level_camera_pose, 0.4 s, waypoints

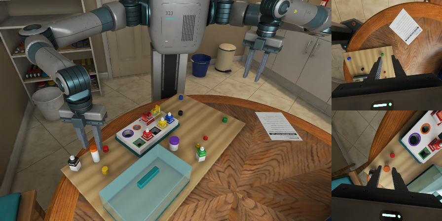R -240 528 473, 0 100 1, 100 0 -9, 39. L 360 372 719, 0 100 0, 76 0 -65, 36. Camera 1382, 2 61 79, 100 -3 0
R440632368500600501600500491039 L590593430500600500576500435036

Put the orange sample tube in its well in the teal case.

R440638368500600500600500491039
